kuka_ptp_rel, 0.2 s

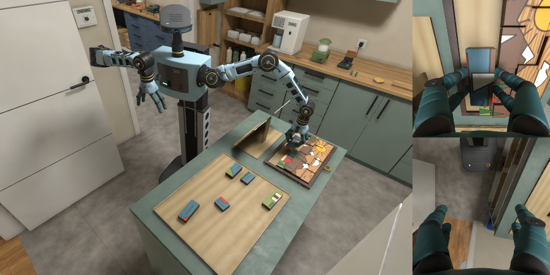R joints 111 14 -82 101 113 -98 1, 347 29 1169, 0 0 -100, 0 100 0, 112, tips 19 -66 131, 19 66 131, -19 66 131, -19 -66 131. L joints 29 127 -109 79 -18 46 -14, -4 709 942, 1 0 -100, 26 97 0, 39, tips 19 27 131, 19 -28 131, -19 -28 131, -19 28 131. Torso joints 748. Base. Camera 1062 682 1787, -67 -33 -66, -46 89 2

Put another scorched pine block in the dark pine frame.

R: PTP_REL {A1 -0.04, A2 0.03, A3 -0.03, A4 -0.07, A5 -0.03, A6 0.00, A7 -0.11}
L: PTP_REL {A1 4.74, A2 -1.12, A3 -5.92, A4 -4.77, A5 1.60, A6 1.69, A7 -4.21}
L: GRIP(24.4)
